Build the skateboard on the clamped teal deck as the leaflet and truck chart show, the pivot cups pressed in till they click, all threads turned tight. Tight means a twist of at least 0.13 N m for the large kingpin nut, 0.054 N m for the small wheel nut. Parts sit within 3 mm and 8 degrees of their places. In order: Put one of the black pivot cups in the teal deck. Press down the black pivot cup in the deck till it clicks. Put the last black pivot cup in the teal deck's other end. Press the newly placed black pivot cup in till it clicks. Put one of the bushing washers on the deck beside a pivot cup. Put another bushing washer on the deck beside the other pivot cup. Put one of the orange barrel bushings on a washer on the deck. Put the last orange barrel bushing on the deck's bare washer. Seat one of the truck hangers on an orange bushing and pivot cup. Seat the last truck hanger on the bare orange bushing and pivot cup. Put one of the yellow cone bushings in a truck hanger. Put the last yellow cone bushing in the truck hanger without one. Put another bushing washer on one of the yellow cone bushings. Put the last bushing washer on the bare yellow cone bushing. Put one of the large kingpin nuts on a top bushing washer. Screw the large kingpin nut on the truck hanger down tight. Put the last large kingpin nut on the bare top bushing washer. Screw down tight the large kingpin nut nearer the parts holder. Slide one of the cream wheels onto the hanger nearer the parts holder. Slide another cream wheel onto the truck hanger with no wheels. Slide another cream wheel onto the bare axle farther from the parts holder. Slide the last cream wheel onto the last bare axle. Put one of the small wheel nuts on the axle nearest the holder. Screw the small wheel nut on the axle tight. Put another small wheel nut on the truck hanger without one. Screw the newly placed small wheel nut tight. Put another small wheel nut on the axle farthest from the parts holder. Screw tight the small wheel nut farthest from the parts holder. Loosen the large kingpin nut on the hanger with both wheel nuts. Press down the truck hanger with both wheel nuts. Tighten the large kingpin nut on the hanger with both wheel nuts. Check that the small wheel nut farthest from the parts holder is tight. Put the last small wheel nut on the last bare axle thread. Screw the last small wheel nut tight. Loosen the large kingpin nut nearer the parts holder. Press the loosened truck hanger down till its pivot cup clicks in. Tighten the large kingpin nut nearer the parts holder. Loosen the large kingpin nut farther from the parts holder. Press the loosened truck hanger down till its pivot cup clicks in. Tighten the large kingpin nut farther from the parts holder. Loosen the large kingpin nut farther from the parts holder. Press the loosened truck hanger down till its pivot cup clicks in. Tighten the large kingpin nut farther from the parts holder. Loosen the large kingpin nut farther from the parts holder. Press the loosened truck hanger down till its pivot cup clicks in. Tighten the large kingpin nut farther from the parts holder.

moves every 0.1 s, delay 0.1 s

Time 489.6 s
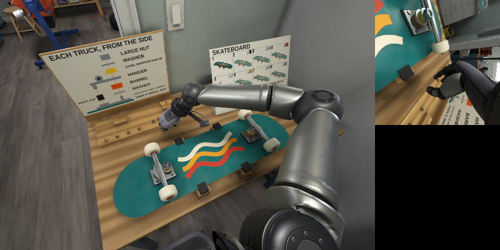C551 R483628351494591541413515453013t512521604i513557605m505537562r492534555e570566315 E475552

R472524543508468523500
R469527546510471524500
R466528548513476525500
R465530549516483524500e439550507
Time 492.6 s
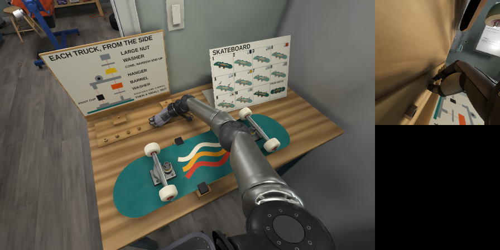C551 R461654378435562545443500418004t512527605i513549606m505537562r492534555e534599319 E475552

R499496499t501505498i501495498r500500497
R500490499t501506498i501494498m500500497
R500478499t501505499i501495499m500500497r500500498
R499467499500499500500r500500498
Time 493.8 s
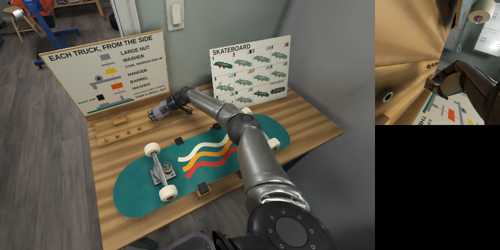C551 R461643378435562544444500417003t513527604i514549606m505537557r492535550e540593321 E475552

B502534501
R495498497 B502534501
B502523501
hold
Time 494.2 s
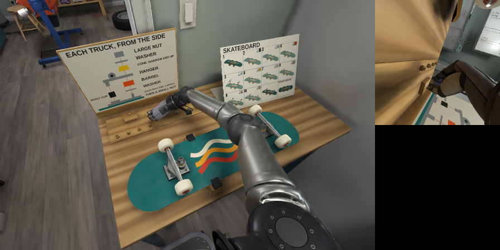C551 R461643378435562544444500417003t513527604i514549606m505537557r492535550e543593322 E475552

hold
hold
hold
hold
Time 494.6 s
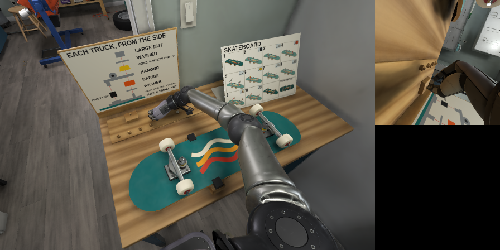C551 R461643378435562544444500417003t513527604i514549606m505537557r492535550e539593320 E475552

hold
hold
hold
R502492491495507490500
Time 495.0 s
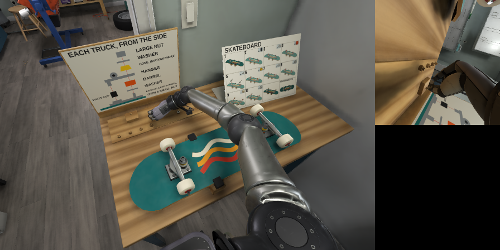C551 R461643378435562544444500417003t513527604i514549606m505537557r492535550e540593321 E475552

R504486482489514480500
R506480475485520473500i501494498
R508480472484522470500t501507498i501493497m500500499
R508480473484522469500t501508498i501492497m500500498r500501499
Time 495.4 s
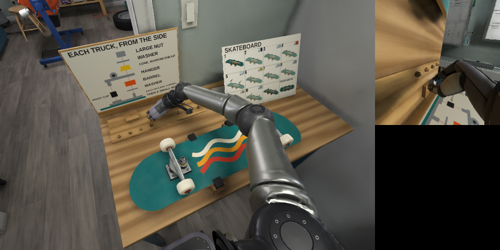C551 R463640373456578544433504426003t513527604i514549606m505537557r492535550e545585322 E475552

R508480475483522469500t501510497i501492497r500501498
R508480476483523469500t501511497i501491497m500500498
R508481476483523469500t501512496i501490496m500501498e474466501
R508481476484523468500r500500499
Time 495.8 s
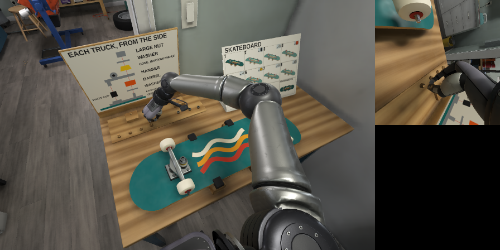C551 R467634364497594534420518443003t513528604i513548605m505537555r492536548e543569323 E475552

R508482477484522468500i502489496
R508482477484522468500m500500499
R508483476483522469500
R508483476483522469500t501508497i502490497
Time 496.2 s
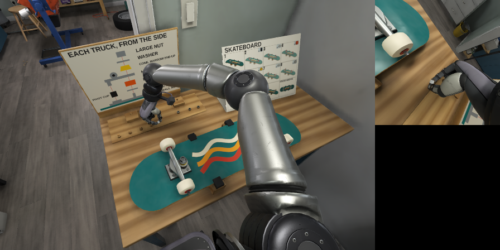C551 R471628356538592512418539459003t513528604i513549605m505538553r492536547e533560323 E475552

R508484477484522469500t501509497i502489496
R508484478484521470500t501508498i501490497
R508487479485520472500t501510497i501489496
R506496483488515478500t501509497i501491497
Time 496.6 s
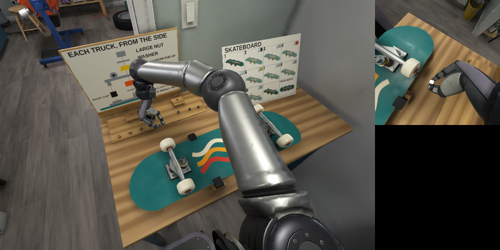C551 R475622348566573482426560469003t513528604i513549606m505538553r492536547e520559321 E475552

R504507487492510484500t501511497i502490497
R503525492496506491500t501507498i501493498
R502536495498503495500t501504499i501495499m500500501
R501532497499502497500m500500502r500500501
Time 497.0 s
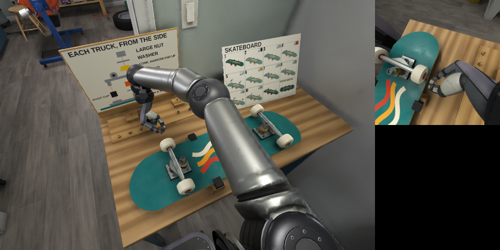C551 R477626344575558468434570472003t513528604i513549606m505538553r492536547e513564320 E475552

R500519498m500499503r500499502
Rt500504499
hold
hold
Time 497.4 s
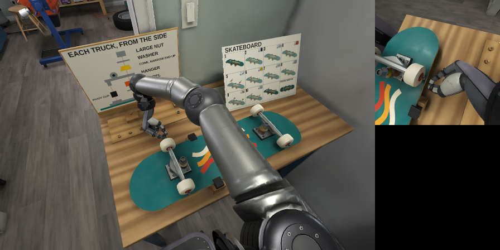C551 R478632344576556466435571472003t513527604i514549606m505537555r492535549e511569319 E475552

hold
R502499494
R504499489501501501500e516492506
hold
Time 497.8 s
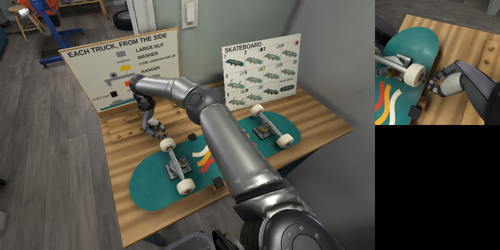C551 R478632343576556467435571472003t513527604i514549606m505537556r492535549e511569319 E475552

R502498493
hold
hold
hold
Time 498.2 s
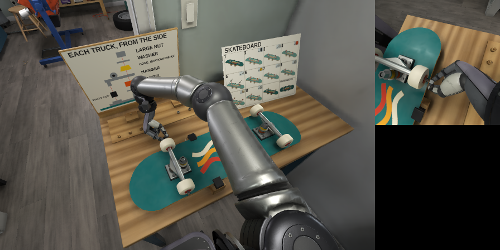C551 R479632341575557466435571473003t513527604i514549606m505537556r492535549e515567321 E475552

hold
hold
hold
R501500498
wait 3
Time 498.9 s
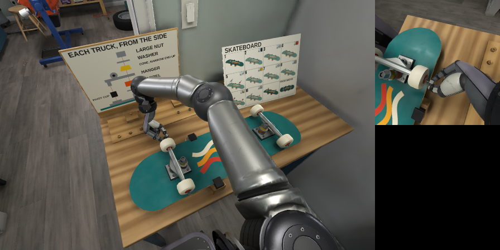C551 R479632341575557466435571473003t513527604i514549606m505537556r492535549e515567321 E475552

hold
R499498498t501506499i500494498
R499498497500501500500t501506498
R500498495
R502499493i501494498
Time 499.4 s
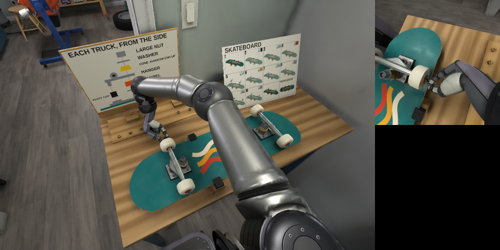C551 R479632341575557466434571473003t513527604i513549606m505537556r492535549e516567321 E475552

R502499494m500501499
hold
hold
R500500498
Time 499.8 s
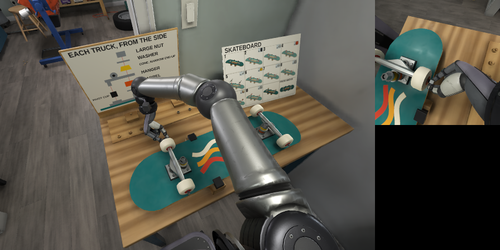C551 R479632339575557466434571474003t514527604i513549606m505537555r492535549e517566321 E475552

hold
hold
R499501498506500488500t500509498i501493498r500501499
R499502498511500475500i501492497m500500499
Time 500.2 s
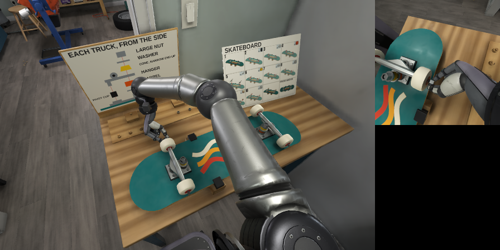C551 R479632339575557465434571473004t513527604i513548606m505538555r492535549e517565321 E475552

R498503498516500465500t501510497i502491497r500501498
R498503498516500464500t502511496i502490496m500500498
R499502498512500474500t502513496i502490496
Rt502512496
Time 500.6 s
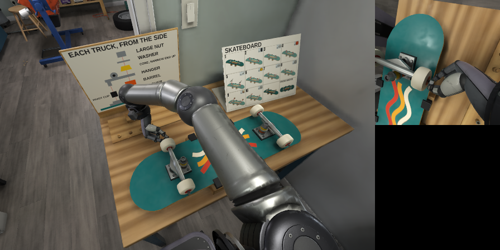C551 R480633339589535472460591485004t513527604i514548605m505538554r492536547e505568317 E475552

hold
Rt502510497i501492497
Rt501506499i500496499
Ri500497499m500500501r500500501
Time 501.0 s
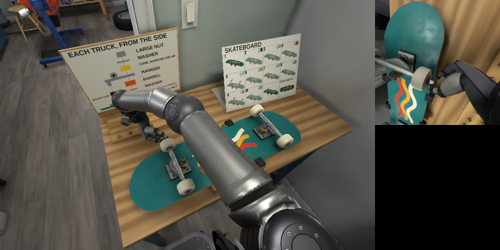C551 R479632339593525474472595490003t513527604i514548605m505538553r492536547e500570314 E475552

R499499498499499500500t500503499i500498499
R499498498497498501500t500501500i500499500m500500499r500500499
R499497498496498504500t500499500i500501500m500500499r500500499
R499497498495499509500t500497500i500502500
R500496499495500514500t500496500i500503500
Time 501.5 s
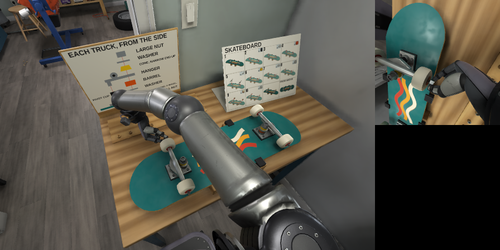C551 R479632339593526474471595487005t512526604i513550606m505538553r492536547e500571314 E475552

R501495499497500520500t501494500i500508500m500500502r500499502e534480514
R502494499497500528500t501497500m500500504r500499504
R503494499495500536500t500498500m500499507r500499504
R503493499492499542500m500499506r500499505
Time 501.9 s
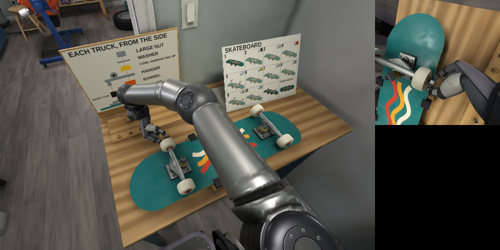C551 R479632339586543473452586483013t513521604i513556606m506538554r492535548e509565318 E475552

R504494499490499545500i499500500m500499506r500499505
R504494500489498546500
R505495500489498546500
R506496501489498545500r500500501e560527500
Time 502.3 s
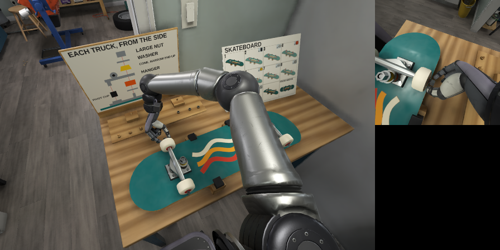C551 R479631339557576468418551474014t513521604i513558606m506536561r492534554e531561323 E475552

R506498500489498545500
R506499501489498545500
R506500501489498545500
R506501501489498545500
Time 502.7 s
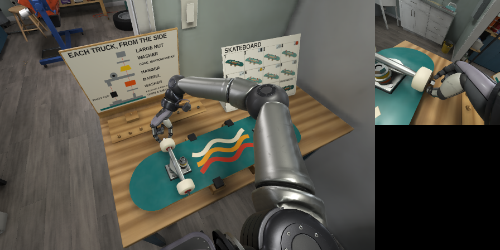C551 R480631339514589458405500468014t513521604i512558606m506536562r492534555e549571323 E475552

R506502501488498546500
R506502501488498546500
R505503501489498546500
R504503500491499538500
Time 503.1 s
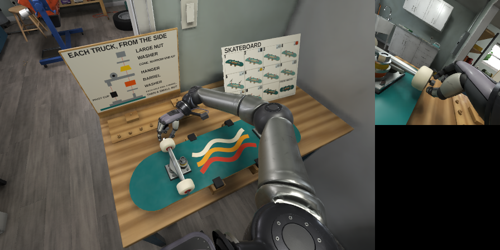C551 R480631339470578445420449470014t513521604i512558606m506536562r492534555e555584320 E475552

R502503499494499524500
hold
hold
hold
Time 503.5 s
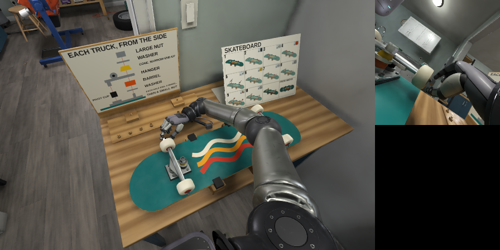C551 R481632339447560439442423474014t513521604i512558606m506536562r492534555e552593319 E475552

hold
R499499499
hold
R498499499
R498499499
R498499499
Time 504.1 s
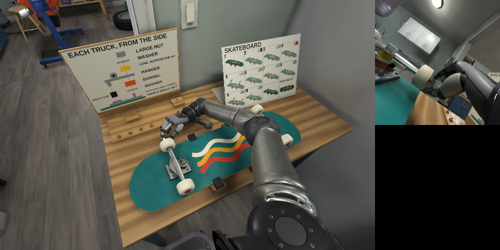C551 R480632339447559439442422474014t513521604i512558606m506536562r492534555e552593319 E475552

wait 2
Rt500504500i500495500
R500499499501500499500t500505500i500494500
R500499499501500498500i501494500
Rt500504500i501493500
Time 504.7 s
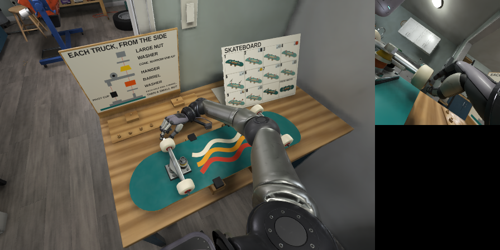C551 R480631339448559439442422474010t513523604i512555606m506536562r492534555e551593319 E475552

R500499499501500498500t500504500i501494500
R500499499501500498500t500504500i501494500
R499499499501500498500t500501500i500497499
R499499499502500496500t500504498i501493497
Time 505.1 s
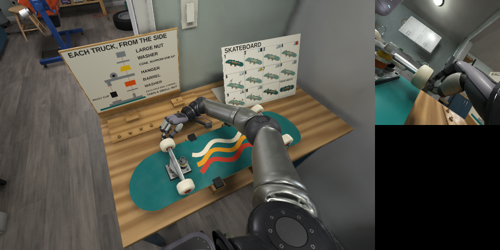C551 R480631339449561440441424473004t513526605i513550606m506536562r492534555e552592319 E475552

R498498498506500487500t501509497i502489496m500500498r500500498
R497497498511500476500t501512496i502487495m500500497e512476503
R496496497515500466500t501511497r500500497
R495496497518500460500m500500497
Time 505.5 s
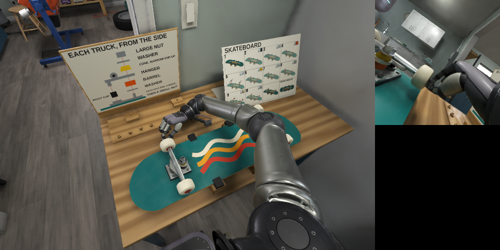C551 R480631339457570443432434469003t513527604i514548606m506536561r492534554e554588319 E475552

R494497496519500458500m500500497r500500498
R494498496519500457500r500500498
R494498496520500457500e476459507
R494499496520500456500m500500497r500500498e468461505
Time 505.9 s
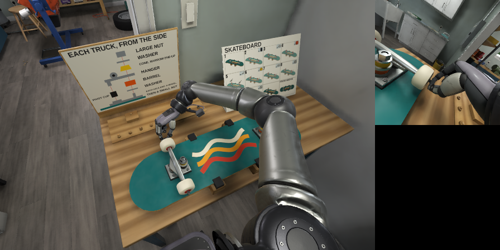C551 R480631339496592460411478460003t513527604i513548605m506537557r492534551e553575322 E475552

R494500497520501456500
R494501497520501456500r500500498
R495502497520500457500
R495502497520500457500m500501498r500501498
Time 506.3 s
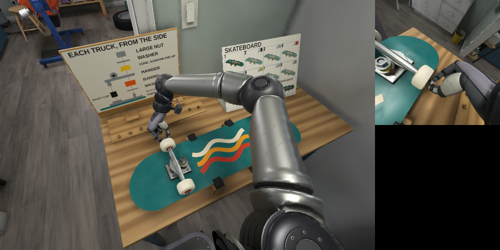C551 R479631339542588481414533461003t512527604i513548605m506537555r492534549e540562323 E475552

R495503497520500457500
R496504497520500456500e428500485
R497505498520500456500
R497505498519500459500r500501499
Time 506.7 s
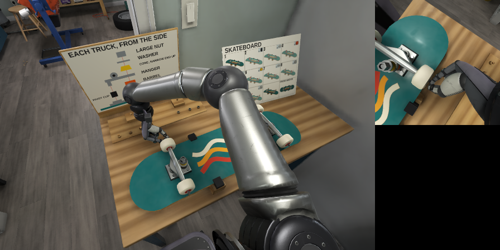C551 R479632339580559498442577474003t513527604i513548605m506538553r492535548e518557320 E475552

R498503498514499471500
hold
hold
R500499499500500499500
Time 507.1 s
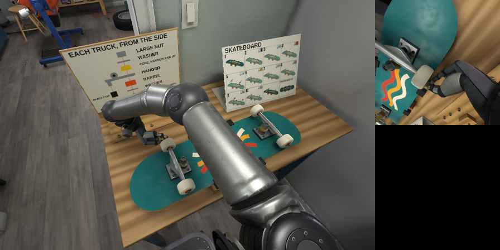C551 R479632339597525506475596489003t513527604i513548605m506538553r492536547e501562314 E475552

hold
hold
hold
R499498498500500501500t501505498i501494498
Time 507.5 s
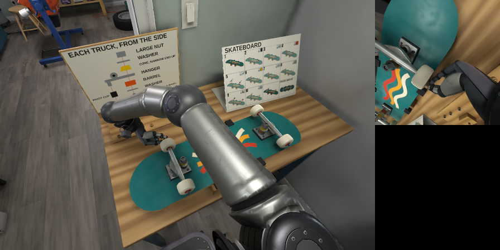C551 R479632338597524506476597489003t513527604i513548605m506538553r492536547e500563314 E475552

R499498498499500503500t500501500i500499500
R499497498497500507500t500498500i500501500
R500496499494500514500t500497500i500502500
R502495499487500530500t500496500i500503499
